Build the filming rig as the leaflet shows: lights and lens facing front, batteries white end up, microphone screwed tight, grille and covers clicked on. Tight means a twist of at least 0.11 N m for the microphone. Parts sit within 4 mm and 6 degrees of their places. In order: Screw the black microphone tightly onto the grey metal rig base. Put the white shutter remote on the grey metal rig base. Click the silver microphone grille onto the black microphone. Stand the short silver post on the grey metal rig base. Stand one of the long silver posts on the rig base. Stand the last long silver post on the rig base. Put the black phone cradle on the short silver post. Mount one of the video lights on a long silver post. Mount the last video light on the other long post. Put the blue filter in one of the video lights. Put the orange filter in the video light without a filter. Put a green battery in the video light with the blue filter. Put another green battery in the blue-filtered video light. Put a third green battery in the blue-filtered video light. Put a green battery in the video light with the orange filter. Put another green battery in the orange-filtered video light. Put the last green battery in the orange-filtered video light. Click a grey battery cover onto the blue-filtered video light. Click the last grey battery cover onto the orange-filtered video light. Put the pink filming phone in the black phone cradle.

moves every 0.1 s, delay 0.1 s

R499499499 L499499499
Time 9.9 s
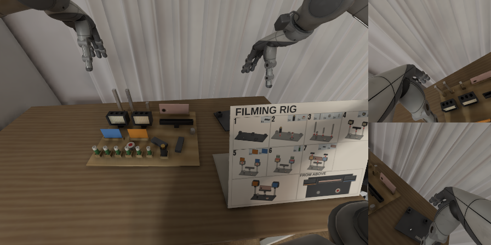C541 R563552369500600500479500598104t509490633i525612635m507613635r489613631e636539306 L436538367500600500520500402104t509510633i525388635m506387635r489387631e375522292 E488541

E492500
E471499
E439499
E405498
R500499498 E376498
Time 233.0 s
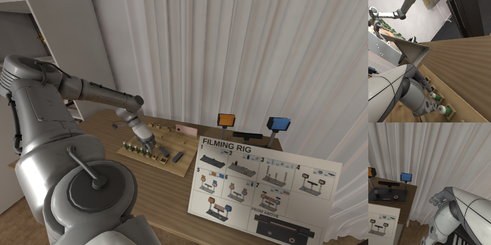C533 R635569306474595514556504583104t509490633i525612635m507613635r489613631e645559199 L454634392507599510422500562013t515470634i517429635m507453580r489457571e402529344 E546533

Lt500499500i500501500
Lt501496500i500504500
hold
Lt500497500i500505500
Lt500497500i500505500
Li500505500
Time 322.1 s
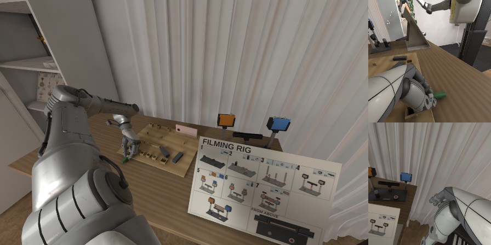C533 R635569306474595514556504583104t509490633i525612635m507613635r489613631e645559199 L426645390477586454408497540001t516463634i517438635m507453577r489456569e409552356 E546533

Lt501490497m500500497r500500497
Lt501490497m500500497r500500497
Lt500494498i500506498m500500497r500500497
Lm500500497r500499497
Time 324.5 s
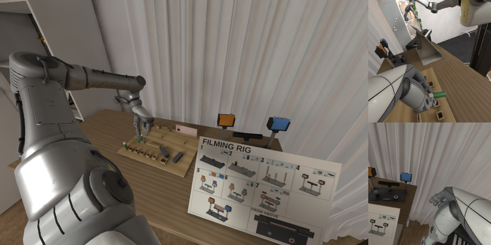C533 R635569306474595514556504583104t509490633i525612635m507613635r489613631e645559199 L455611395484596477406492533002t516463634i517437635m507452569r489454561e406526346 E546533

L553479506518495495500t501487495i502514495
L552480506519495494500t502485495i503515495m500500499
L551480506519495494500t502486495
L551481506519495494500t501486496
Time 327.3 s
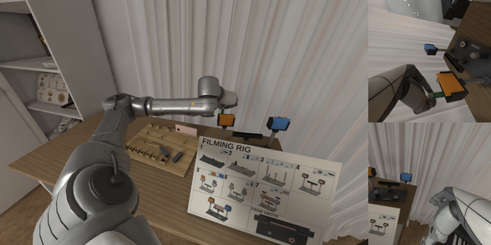C533 R635569306474595514556504583104t509490633i525612635m507613635r489613631e644559199 L553583414502568573400502501002t516463634i517437635m507452569r489454562e440564371 E546533

L499499498t503494499
Lt503494498
Lt503494498
Lt503494498
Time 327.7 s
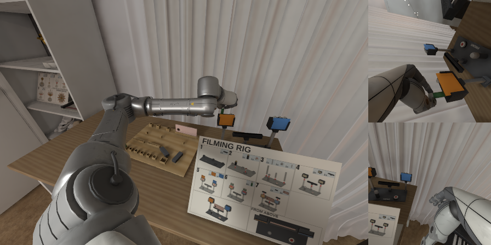C533 R635569306474595514556504583104t509490633i525612635m507613635r489613631e644559199 L552583414502568573400502501002t516463634i517437635m507452569r489454562e440564371 E546533

L500500499t503494499
L500500499500499499500t503494499
L500501499t503494499
L500503498500499500500t503494498
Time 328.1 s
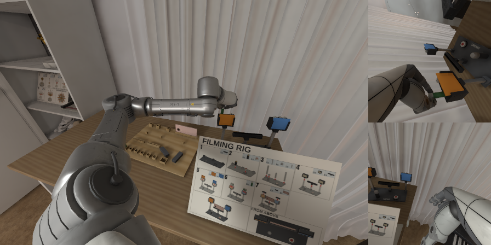C533 R635569306474595514556504583104t509490633i525612635m507613635r489613631e644559199 L552584415502568573400503500002t516463634i517437635m507452569r489454562e440564371 E546533

L500504498t503494498
L500504498t503494498
L500504498t503494498
L500504498t503494499
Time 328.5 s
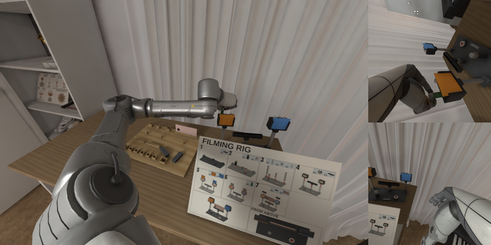C533 R635569306474595514556504583104t509490633i525612635m507613635r489613631e644559199 L552586415501568573400503499002t516463634i517437635m507452569r489454562e440566371 E546533

L500504498t503494499
L500504498t503494499
L500505498t503494498
L500505498t503494498
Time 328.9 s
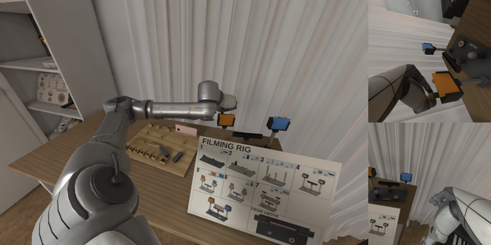C533 R635569306474595514556504583104t509490633i525612635m507613635r489613631e644559199 L552588414501568573400503499002t516463634i517437635m507452569r489454562e440567371 E546533

L500504499t503494498
L499504499t503494498
L499504498t503494499
L500504498t503494499
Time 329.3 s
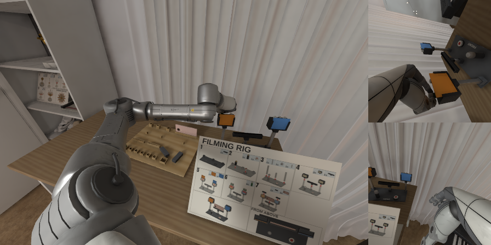C533 R635569306474595514556504583104t509490633i525612635m507613635r489613631e644559199 L552590415501568573400503499002t516463634i517437635m507452569r489454562e440568371 E546533

L500503498t503494499
Lt503494498
Lt503494498
Lt503494498
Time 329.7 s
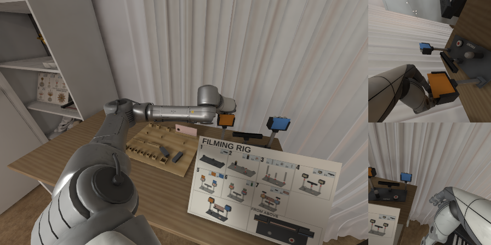C533 R635569306474595514556504583104t509490633i525612635m507613635r489613631e644559199 L552591414501568573400503499002t516463634i517437635m507452569r489454562e440569371 E546533

Lt503494499
Lt501497499i500503499
L500498498t500499500i500500501
L500497498t500501500i500499500
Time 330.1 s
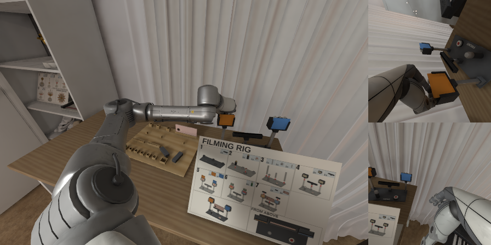C533 R635569306474595514556504583104t509490633i525612635m507613635r489613631e644559199 L552591414501568573400503499003t516463634i517436636m507452569r489454562e440569371 E546533

L500495498
L499491499t500501500i500500499
L498485499t500501500i500499500
L489483497499500499500t499505500i499494500
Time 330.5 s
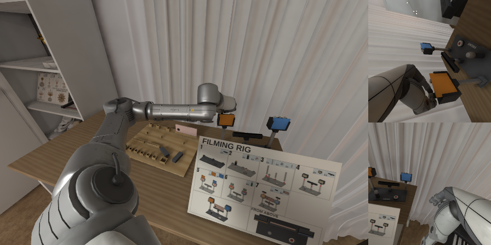C533 R635569306474595514556504583104t509490633i525612635m507613635r489613631e644559199 L552588415501568573400503499005t516465634i517436635m507452569r489454562e440567371 E546533

L473486496498499499500i499493500m500501505r500502504
L457495496496498499500m500500505r500502507
L448506497494497499500m499500505r500502507
L445514497493496499500m499499504r500501505
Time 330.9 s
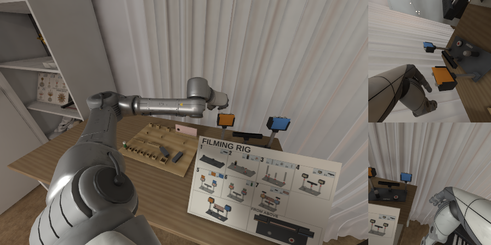C533 R634569306474595514556504583104t509490633i525612635m507613635r489613631e644559199 L540585414501571571400504497013t515469634i516429636m507452574r489456567e430561368 E546533

L445517497492496499500m500500502
L445517497492496499500m500500502
L445517497491495499500m500500502r500500501
L444517497491495499500m500500502
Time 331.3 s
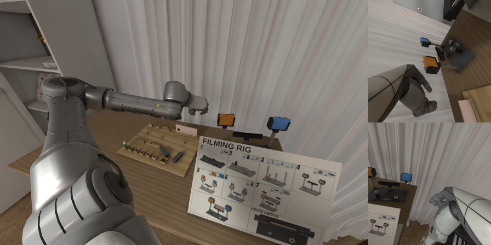C533 R635569306474595514556504583104t509490633i525612635m507613635r489613631e645559199 L515594413498579561401505490013t515470634i516428636m507452577r489457571e408537352 E546533

L443516496491495499500m500500502e496437469
L443516495490496499500
L443516496490495499500m500500502
L442519497489495499500
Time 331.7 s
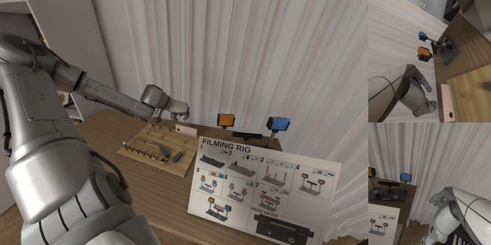C533 R635569306473595514556504583104t509490633i525612635m507613635r489613631e644559199 L492601412496587550402505483013t515470634i516428636m507453580r489457571e405515339 E546533

L443519496489495498500
L443518496490495498500
L444518496491495499500
L445519496491495499500
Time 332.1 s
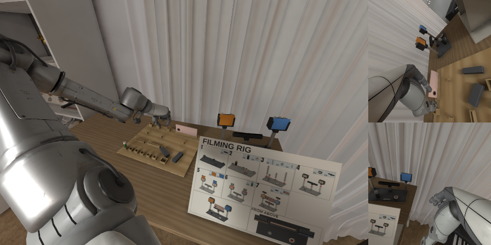C533 R635569306474595514556504583104t509490633i525612635m507613635r489613631e645559199 L469609411496593537403505476013t515470634i516428636m507453580r489457571e399514331 E546533

L444519496490495499500
L444518496491495499500
L444518496491496500500
L445518497492496500500
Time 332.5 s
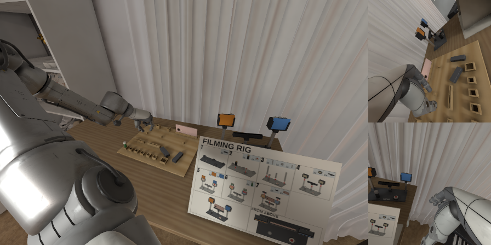C533 R635569306474595514556504583104t509490633i525612635m507613635r489613631e645559199 L446616409496597524405503469013t515470634i516428636m507453580r489457571e398512328 E546533

L445519497492496500500
L448518496493496499500
L452516496494497500500
L463515497496498500500
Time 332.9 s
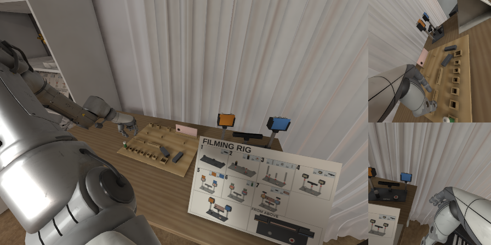C533 R635569306474595514556504583104t509490633i525612635m507613635r489613631e645559199 L424624408496599513407501464013t515470634i516428636m507453580r489457571e399514330 E546533

L475514497
L488510498499499500500
L496504498
L499500498500500501500
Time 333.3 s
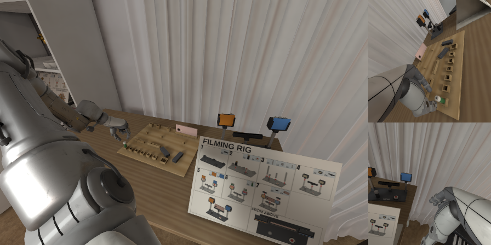C533 R635569306474595514556504583104t509490633i525612635m507613635r489613631e645559199 L417628408496599511407501463013t515470634i516428636m507453580r489457571e399517333 E546533

hold
hold
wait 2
L501499499
hold
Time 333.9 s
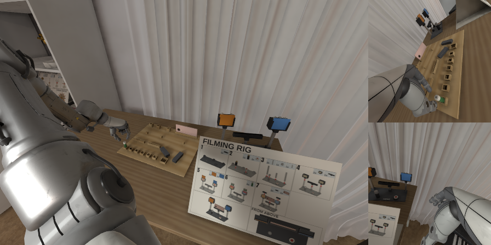C533 R635569306474595514556504583104t509490633i525612635m507613635r489613631e645559199 L417628408495599511407500463013t515470634i516428636m507453580r489457571e399517333 E546533

L501499498
hold
hold
L500508498
L500516498
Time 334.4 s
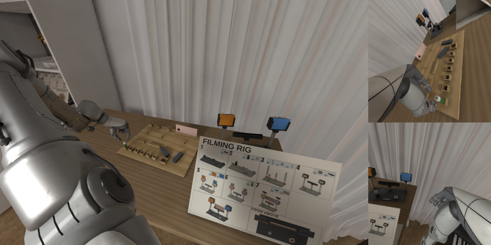C533 R635569306474595514556504583104t509490633i525612635m507613635r489613631e645559199 L417629408495599511407500463013t515470634i516428636m507453580r489457571e399517333 E546533

L500519498
L499515498
L499508498
hold
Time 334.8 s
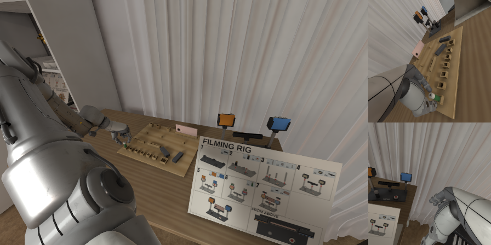C533 R635569306474595514556504583104t509490633i525612635m507613635r489613631e645559199 L417636408496599511407500463013t515470634i516428636m507453580r489457571e399521336 E546533

hold
hold
Lt500497500i500504500
Lt501496500i501506500
Lt501496500i501506500
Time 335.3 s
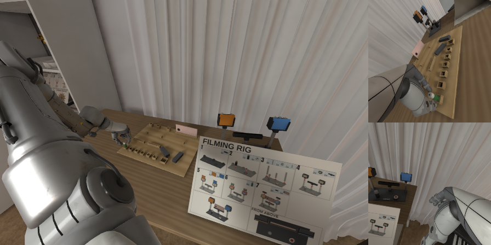C533 R635569306474595514556504583104t509490633i525612635m507613635r489613631e645559199 L417636408495599511407500463010t515468634i516430636m507453580r489457571e399521336 E546533

Lt501496500i501506500
Li500506500
Lt500497500i500506500
Li500504499
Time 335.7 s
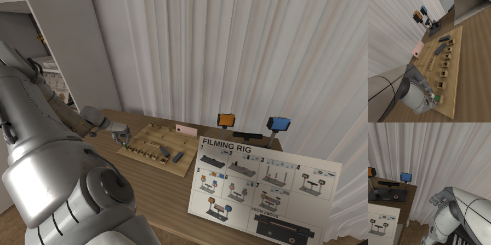C533 R635569306474595514556504583104t509490633i525612635m507613635r489613631e645559199 L417636408495599511407500463004t516465634i517437636m507453580r489457571e399521336 E546533

Lt500492498i501508497m500500498r500500498
Lt501487496i502513495m500500496r500500497
Lt501486495i502513495r500500497
Lt501484495i502515495m500500497r500500497
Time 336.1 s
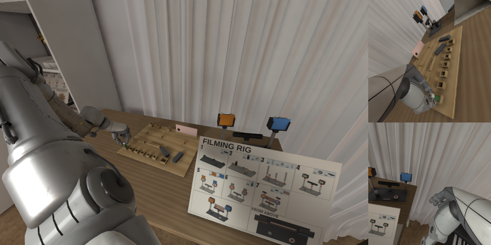C533 R635569306474595514556504583104t509490633i525612635m507613635r489613631e645559199 L417636408495599511407500463002t516463634i517438636m507452577r489457569e399521336 E546533

Lt501485496m500500497r500500497
Lt501485496m500500497r500500497
Lt501488496i503513495m500500497r500500497
Lt500492498i501509497m500500497r500499497
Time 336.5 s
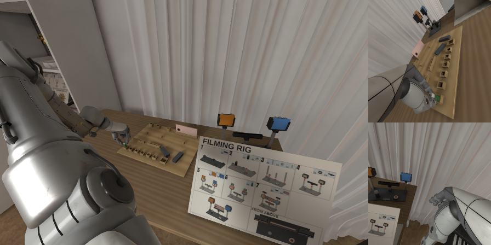C533 R635569306474595514556504583104t509490633i525612635m507613635r489613631e645559199 L417636408495599511407500463002t516463634i517438636m507452573r489457565e399521336 E546533

Lt500494498i501507498m500500497
Lt500493498m500500497r500499499
Lt500493498r500498499
L500496498t500493498
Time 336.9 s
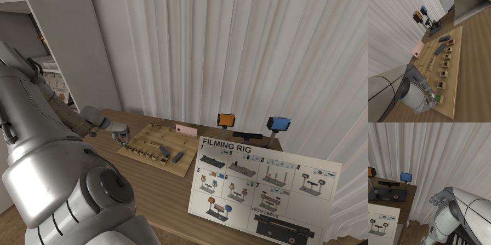C533 R635569306474595514556504583104t509490633i525612635m507613635r489613631e645559199 L417636408495599511407500463003t516464634i517438636m507452570r489455562e399521336 E546533

L500489498
L500483499
L500481498t500493498m500500501
L500485498t500493498
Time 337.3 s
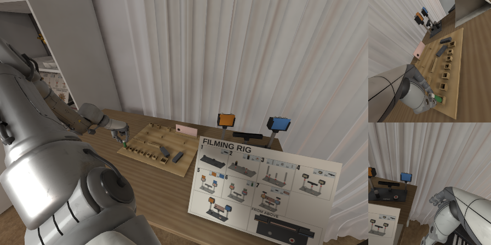C533 R635569306474595514556504583104t509490633i525612635m507613635r489613631e645559199 L417630408495599511407500463003t516464634i517438636m507452570r489454562e399517333 E546533

L501492498t500493498
Lt500493498r500501501
Lt500493498
Lt500493498
L504497499500499500500t500493498
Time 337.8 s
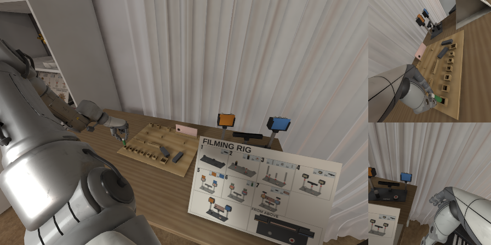C533 R635569306474595514556504583104t509490633i525612635m507613635r489613631e645559199 L417628408495599511407500463003t516464634i517438636m507452571r489455563e399516333 E546533

L511494499500497500500t500493498
L523490500500494500500t500493498
L535484500500491500500t500493498
L544480501501487500500t500492498i502508497
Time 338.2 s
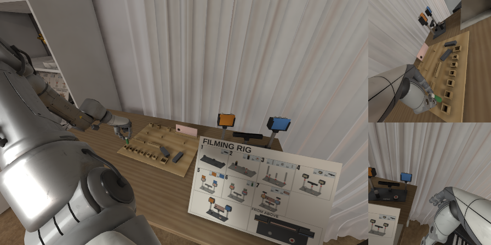C533 R635569306474596514556504583104t509490633i525612635m507613635r489613631e645559199 L426625408494599510410500456003t516464634i517438636m507452571r489455563e399514330 E546533

L550477501501484500500t500491497i502510496m500500499r500499499
L552477501501482499500t500489497i502511496m500500498r500499498
L551478501500481499500t500488496i501512496
L550478501500481499500t500486496i501513496
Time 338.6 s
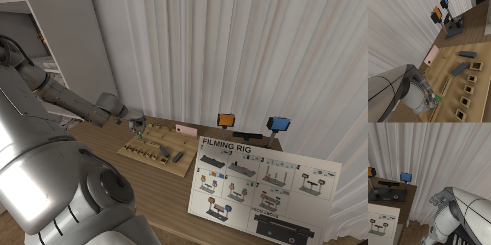C533 R635569306474596514556504583104t509490633i525612635m507613635r489613631e645559199 L447616409492599509424500435002t516464634i517438636m507452569r489454561e401509328 E546533

L548479501501481500500t500485495i502515494m500499499
L546479501501481500500t501485495
L545480501501481500500t500486495
L544481501501481500500t500486496e513510522
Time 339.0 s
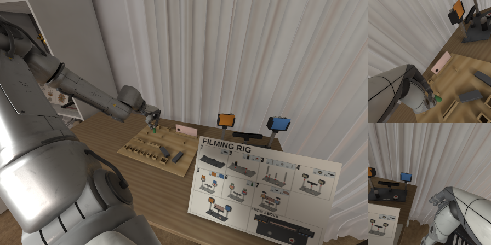C533 R635569306474596514556504583104t509490633i525612635m507613635r489613631e645559199 L464608410490599507443500418002t516463634i517439635m507451568r489454561e405506330 E546533

L543482501501481500500t500486496r500499499
L542482500501481500500t500485496
L542481501501481500500t500485495i502514495
L540482501501481500500t500485495
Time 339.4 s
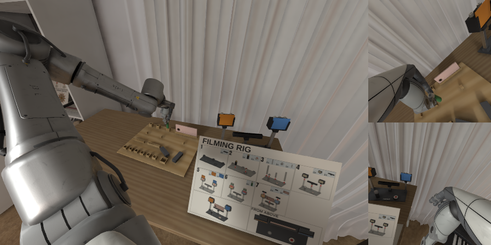C533 R635569306474596514556504583104t509490633i525612635m507613635r489613631e644559200 L484599412489599504471501404002t516463634i517439635m507451568r489453560e408517343 E546533

L538482501500481500500t500485495e513616556
L539483501500481500500t500486496i503515495
L545482500500482501500t500486495
L547481500500482501500t500486495e570546542
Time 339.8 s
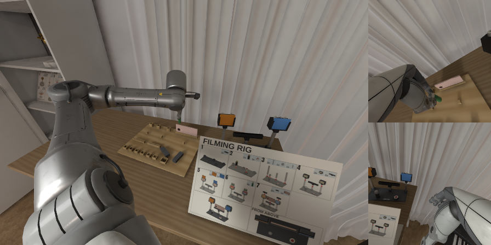C533 R635569306474596514556504583104t509490633i525612635m507613635r489613631e645559199 L498593412490599501495501400002t516463634i518438636m507451568r489453560e413548357 E546533

L548480500501481501500t500486495e571516534
L548480501501481501500t500486495
L548479501501481501500t500486496
Re499501509 L550479501500481501500t500486496e565459513
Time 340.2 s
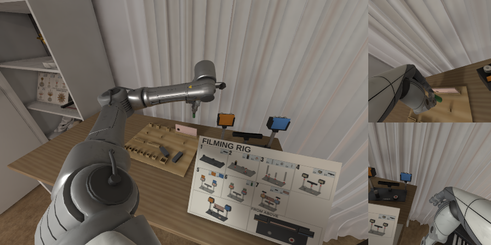C533 R635569306474596514556504583104t509490633i525612635m507613635r489613631e644559199 L520585413489599497526500403002t516463634i518438636m507451568r489453560e446557373 E546533

L551477502501481500500t500486496e564443506
L551475502501482500500t500486495e566447499
L552476501501483499500t500486495e570459494
L552482502501484499500t500486495e570467489
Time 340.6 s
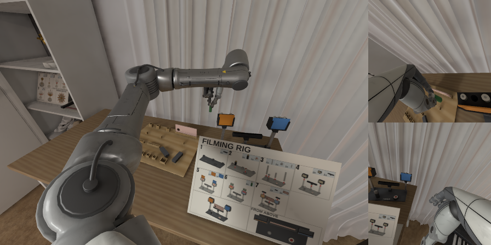C533 R635569306474596514556504583104t509490633i525612635m507613635r489613631e644559200 L541575414489599494551501414002t516463634i518438636m507451568r489453560e472535373 E546533

L550495501501487499500t500486495e568477486
L540509500501491499500t500486496e556486486
L523520499t500486496e533496491
L508522499t500486496e516503497
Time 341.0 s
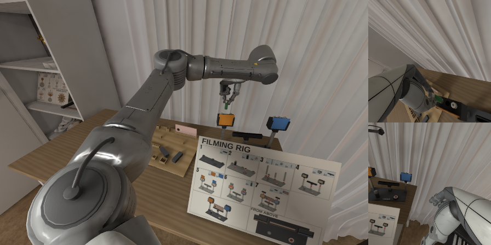C533 R634569306474595514556504583104t509490633i525612635m507613635r489613631e643559200 L557577415490599493563501422002t516463634i518439636m507451568r489453560e492527368 E546533

L500518499t500485495e508503499
L499510499t501485495
Lt500487496i501513495
Lt500492498i500509497
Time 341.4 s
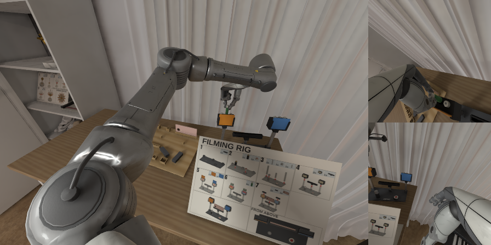C533 R634569306474596514556504583104t509490633i525612635m507613635r489613631e644559199 L558583415491599494562501422002t516463634i518438636m507451568r489453560e493526368 E546533

L500500497t500494499i500507498r500501501
Lt500493498m500501501
Lt500493498m500501502r500501502
Lt500493498
